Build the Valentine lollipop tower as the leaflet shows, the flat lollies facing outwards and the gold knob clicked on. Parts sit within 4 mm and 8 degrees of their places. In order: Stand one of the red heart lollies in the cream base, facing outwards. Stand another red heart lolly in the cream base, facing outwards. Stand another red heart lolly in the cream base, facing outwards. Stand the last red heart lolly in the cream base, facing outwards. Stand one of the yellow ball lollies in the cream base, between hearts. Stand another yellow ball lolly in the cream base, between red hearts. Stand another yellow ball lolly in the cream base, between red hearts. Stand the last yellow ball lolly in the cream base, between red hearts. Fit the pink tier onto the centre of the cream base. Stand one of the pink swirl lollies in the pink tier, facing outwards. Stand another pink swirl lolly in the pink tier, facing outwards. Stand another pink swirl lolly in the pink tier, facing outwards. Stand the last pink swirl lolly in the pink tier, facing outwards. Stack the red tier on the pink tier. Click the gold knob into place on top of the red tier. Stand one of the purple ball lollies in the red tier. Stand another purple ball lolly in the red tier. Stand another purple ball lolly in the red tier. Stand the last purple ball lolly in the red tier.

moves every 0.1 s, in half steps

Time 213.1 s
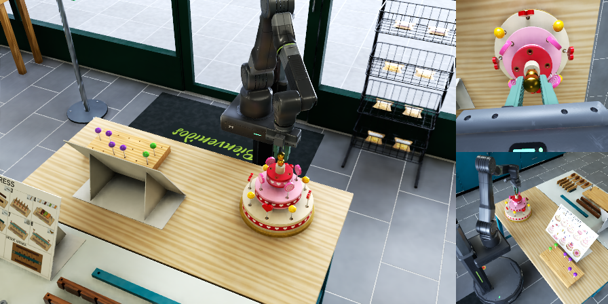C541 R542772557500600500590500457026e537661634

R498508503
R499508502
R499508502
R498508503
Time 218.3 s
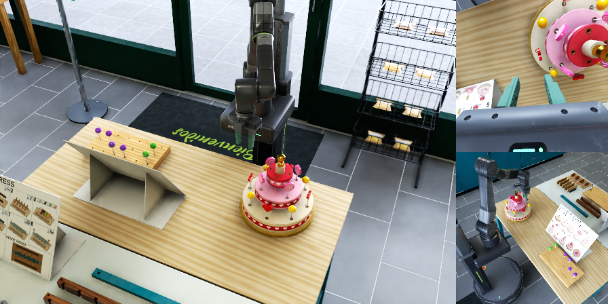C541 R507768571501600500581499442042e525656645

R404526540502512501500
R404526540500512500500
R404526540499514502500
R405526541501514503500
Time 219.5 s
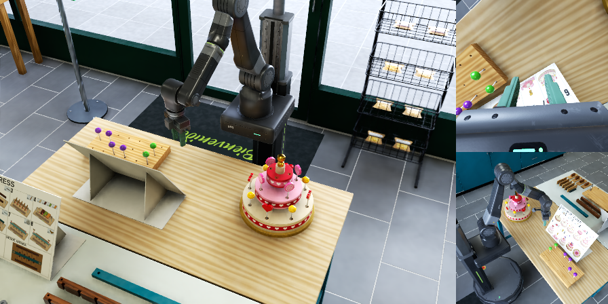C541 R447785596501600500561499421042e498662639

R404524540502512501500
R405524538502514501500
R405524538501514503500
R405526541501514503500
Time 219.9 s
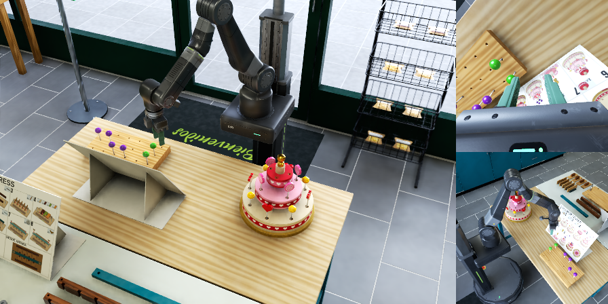C541 R424791605500600500552500415042e484668638

R406526539499514502500
R406524539500514500500
R408524541502512501500
R406524539501512503500
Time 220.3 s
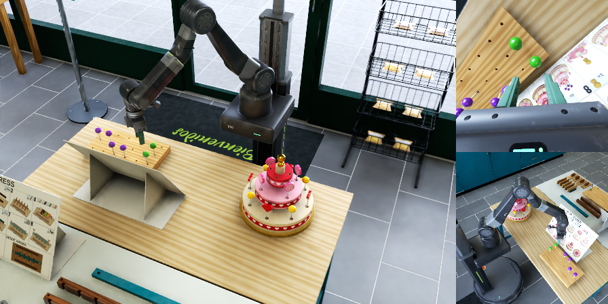C541 R405797613501600500544500410042e469676638

R408524541499514502500
R414526539499514502500
R424530534499512502500
R450530521
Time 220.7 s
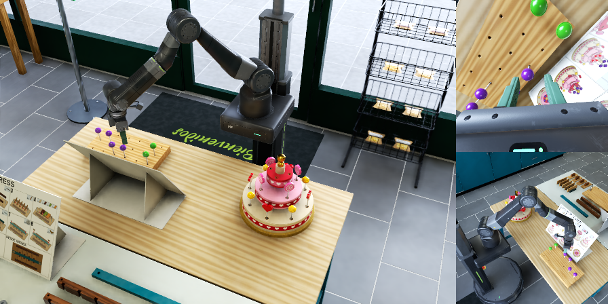C541 R385804622501600500534499406042e455685640

R472526511502504501500
R491512504
hold
hold
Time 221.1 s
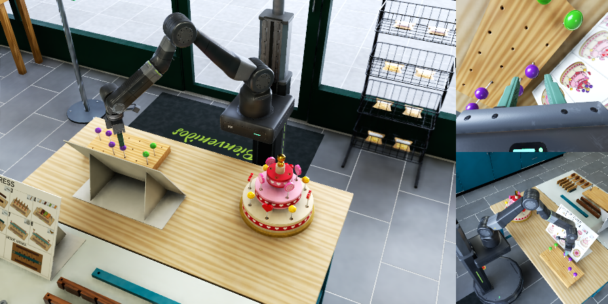C541 R382807622500600500533500406042e452689640

hold
R502500501
hold
R504500500
hold
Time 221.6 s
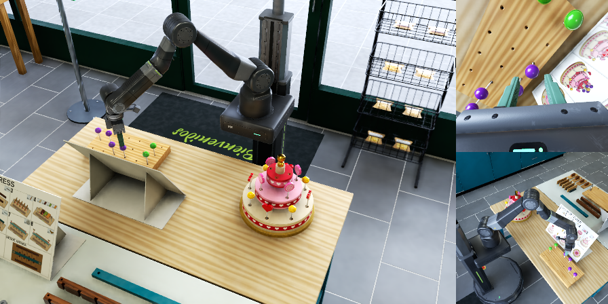C541 R382807622500600500533500406042e452689640

hold
R503500502
R504510500
R505522499
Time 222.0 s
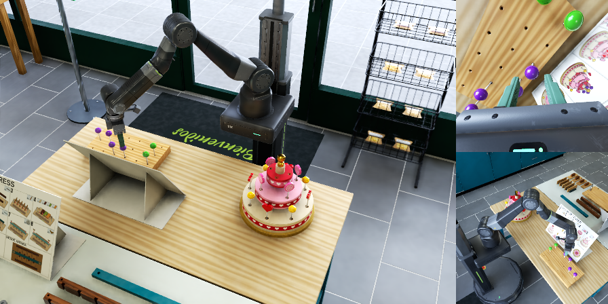C541 R383807622500600500533500406042e451689639

R505532499497498501500
R505536499
R506534501500500500500
R504526500
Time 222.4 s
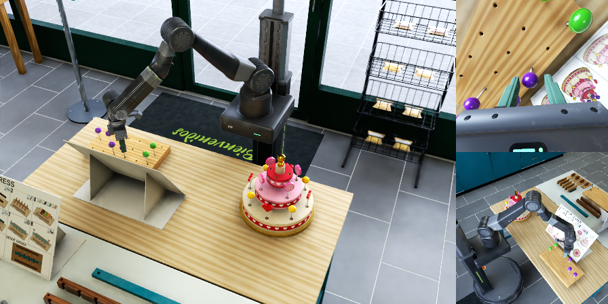C541 R383815622500600500534500406042e449693638

R502514501
hold
hold
R502498501500500500460
R502498501500500500460
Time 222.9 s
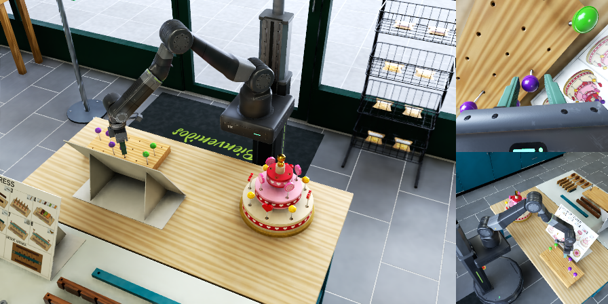C541 R383818622500600500534500406042e448694637

R503498502500500500460
hold
hold
R503498499499500502473
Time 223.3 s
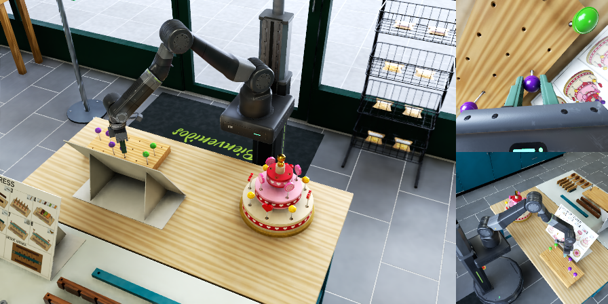C541 R383818622500600500534500406027e448694638

R503494499
R502480501500500500500
R502462501
R503448499
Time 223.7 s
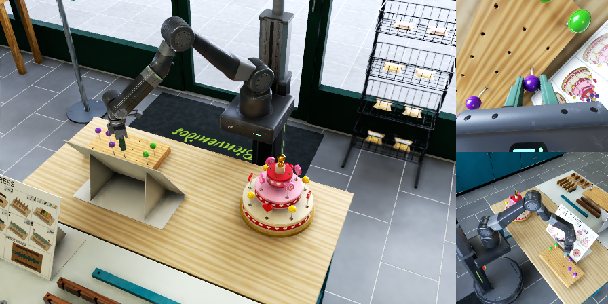C541 R383812622500600500534500406027e450692638

R507438500
R522426495500494500500
R541420490500490500500
R569430486500488500500
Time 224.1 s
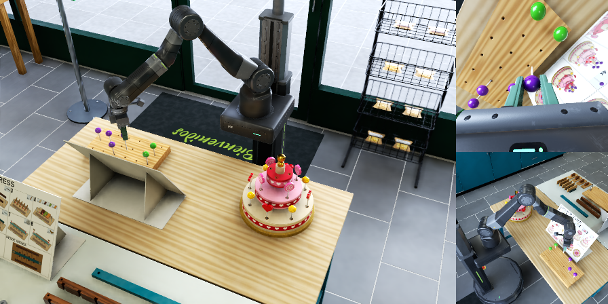C541 R388799620500600500538500407027e458682641

R591446485500486500500
R605460484500486500500
R610468484501486498500
R610474484501486498500
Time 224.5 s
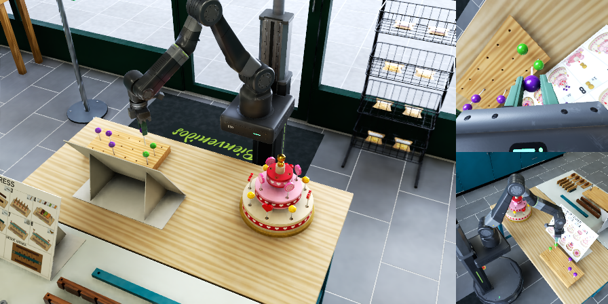C541 R412789616500600500548500412027e474670643

R610476484498486499500
R610476484498488499500
R610476484500488500500
R611476482501486498500
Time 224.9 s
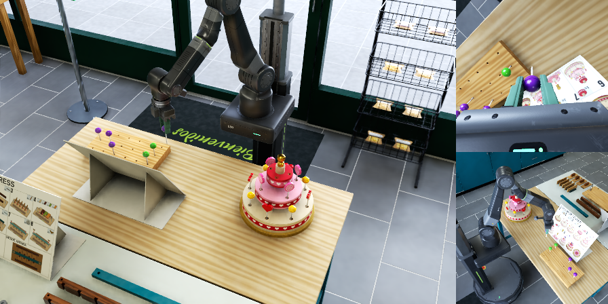C541 R435784613499600500557500418027e491662646

R611476482501486498500
R610476484498486499500
R609476481498486499500
R609476477501486498500
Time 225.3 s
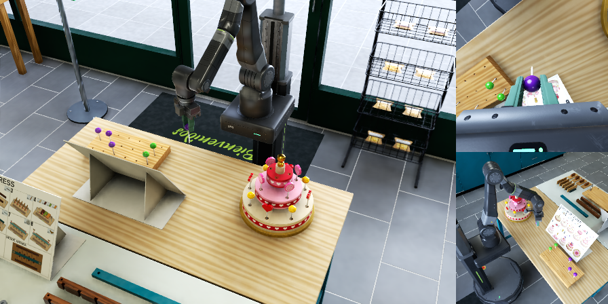C541 R459779608499600500565500424027e507656652

R608478471501486498500
R606478468499486497500
R603476464498486499500
R601476456498486499500
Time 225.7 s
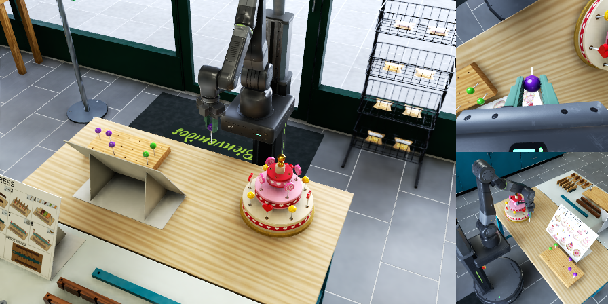C541 R481774601499600500573500431027e518653658

R600476450499486497500
R597476446501488498500
R596476445501488498500
R596476445499486497500
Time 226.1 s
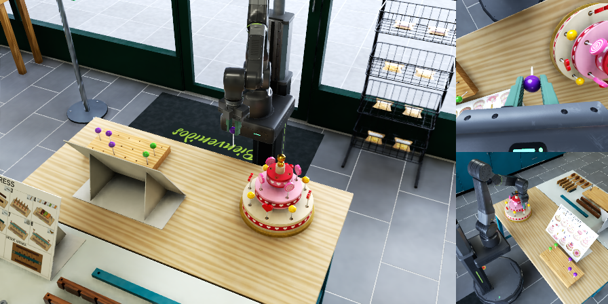C541 R502769590499600500579501439027e523653659

R596476445498486499500
R596478445498486499500
R597478444499486497500
R597476444499486497500
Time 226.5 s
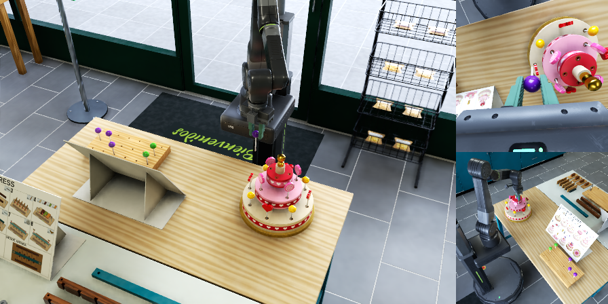C541 R523764578500600500585500448027e528653656

R597476444498486499500
R593478446500488500500
R585482451501488498500
R565494462499490497500
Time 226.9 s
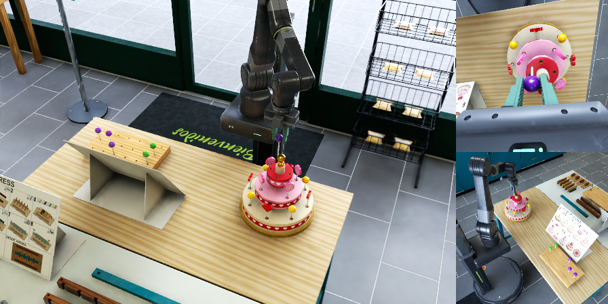C541 R542760567500600500590500456027e534656648

R540506475499494497500
R518506490
hold
R499498502
hold
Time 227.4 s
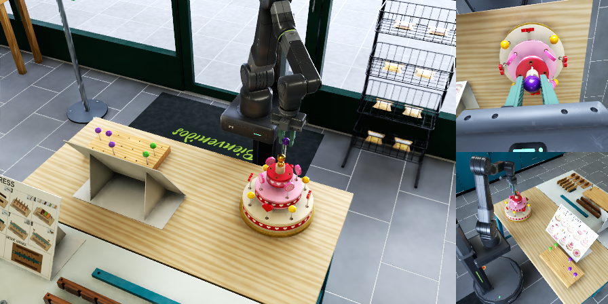C541 R546761565501600500590499457027e536657645

hold
hold
R496498502
R495498501
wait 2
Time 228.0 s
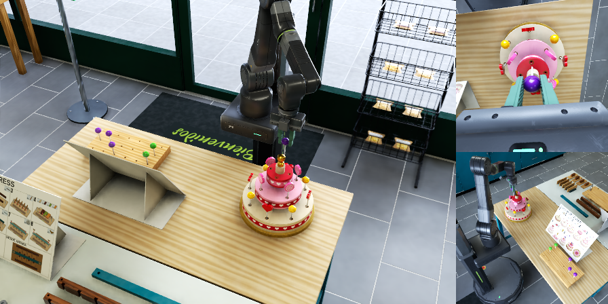C541 R546761565501600500590499457027e536657645

hold
R498512503
R497526505502500501500
R498530503
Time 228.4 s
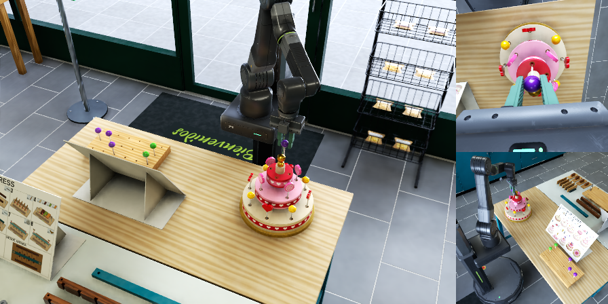C541 R546764565500600500590500457027e536657643

R499528502
R499526502
R498524503
R498524503
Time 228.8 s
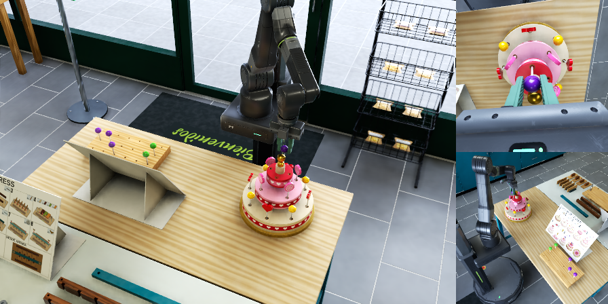C541 R546771565500600501590500457027e537658640

R499524502
R499524502
R499522502
R499514502
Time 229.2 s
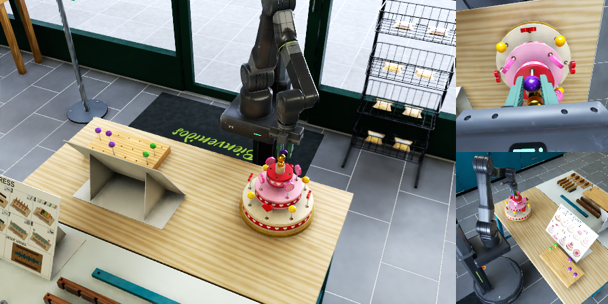C541 R546776565500600501590500457027e538660637

hold
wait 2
R498498503500500500513
hold
R499498502
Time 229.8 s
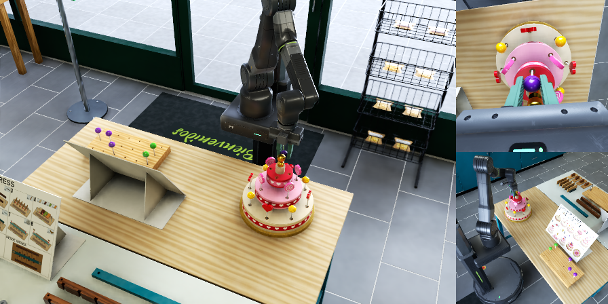C541 R545776565500600501590500457027e538660637

hold
hold
hold
R499490502
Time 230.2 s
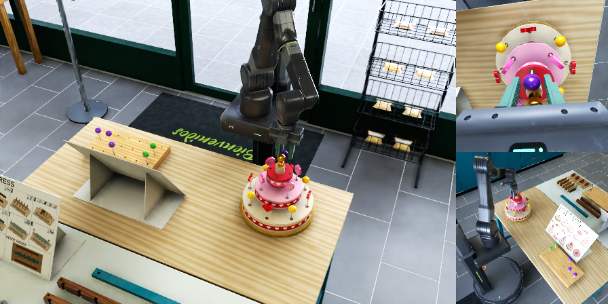C541 R546776565500600501590500457040e538660637

R499474502
R495456504
R486442508
R463450520502502501500
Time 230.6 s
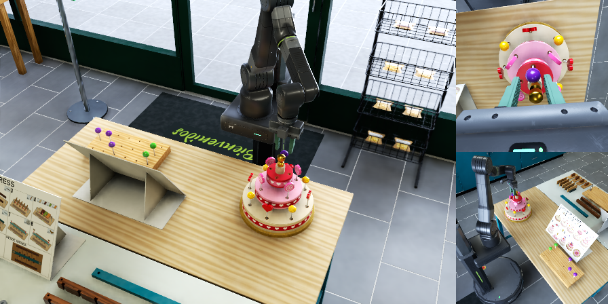C541 R544768566500600501590500457040e536658642

R432478536503504499500
R410502549
R404514555501504498500
R405518553503504499500
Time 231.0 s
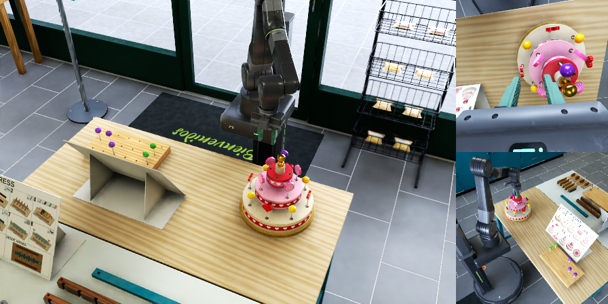C541 R527767575501600502589500455040e530655650

R406520551502504501500
R405522553502504501500
R405522553503504499500
R405522553503504499500
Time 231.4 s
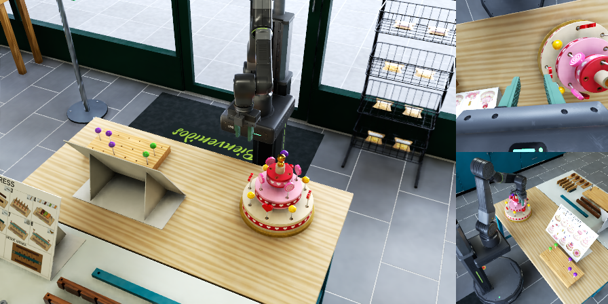C541 R507771586502600504588500452040e524654653

R406522551502504501500
R407524554502504501500
R405524553502506501500
R405522550
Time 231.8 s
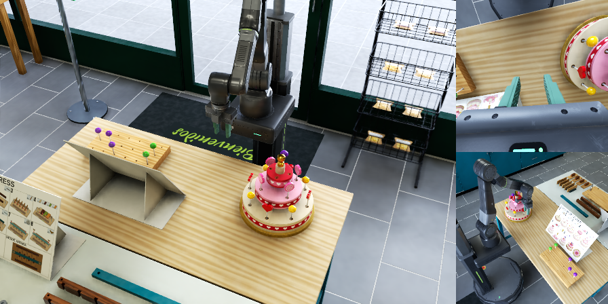C541 R487776597503600504586499449040e518654653

R405522550502504501500
R404524547503504499500
R403524545503504499500
R399522540503504502500
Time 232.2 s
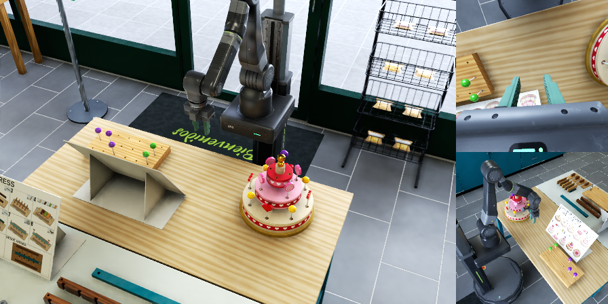C541 R466781607505600505584499446040e509656650

R398522534503504502500
R398524530503504499500
R396524526503504499500
R395522523502504501500
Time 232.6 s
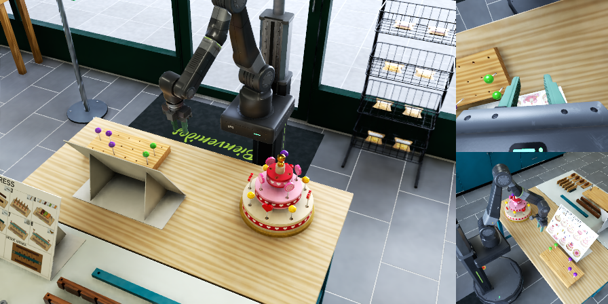C541 R444786614506600507583499444040e494661645

R396522522502504501500
R395522519502504501500
R395522519502504501500
R397522520503504499500
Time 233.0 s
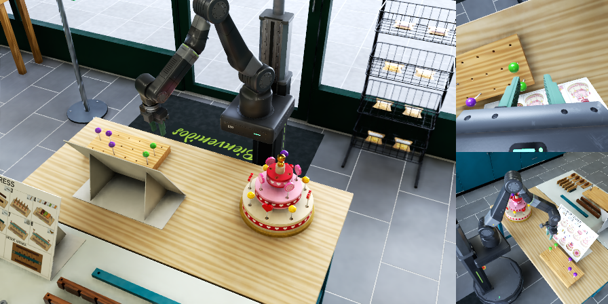C541 R421791619507599508581499441040e478669641

R397522520503504499500
R398522518502504501500
R398522518502504501500
R399522521502504501500
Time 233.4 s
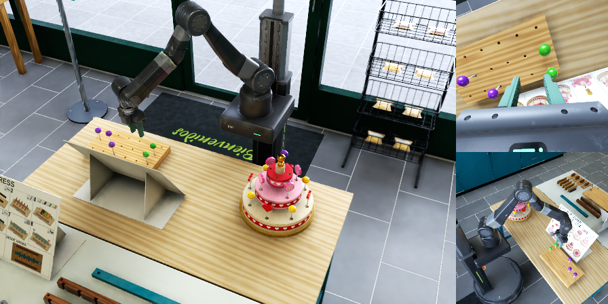C541 R401796622508599509579499439040e462680640

R399522521502504501500
R403522519502504501500
R405524518502504501500
R425526516502504501500
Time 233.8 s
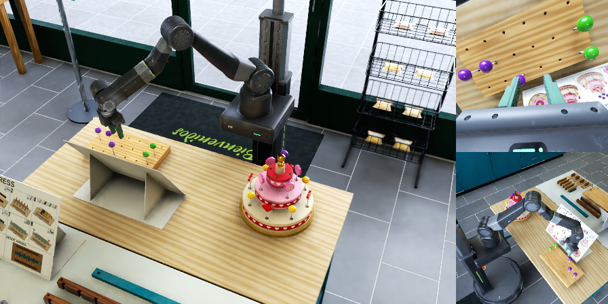C541 R376802627509599510577500436040e447694640

R454528510
R479520504
R495508501
hold
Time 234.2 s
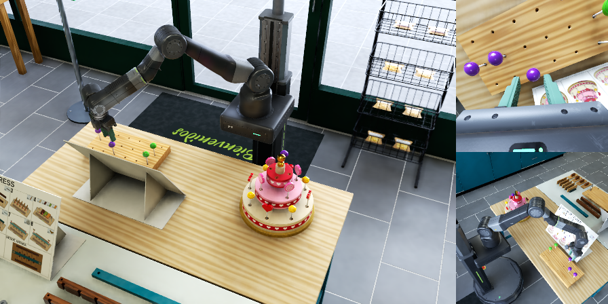C541 R369806628509599511577500436040e442701640

hold
hold
hold
R507498500
hold
